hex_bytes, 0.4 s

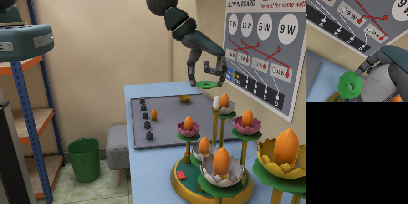R 138 178 599, 1 100 0, 98 0 -18, 35, tips 15 12 124, 15 79 125, 6 43 67. Base. Camera 1193, -1 36 93, 100 3 0

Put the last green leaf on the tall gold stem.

3CC8B46628057FB9D3CA780C8038068008008008008077F4800800800
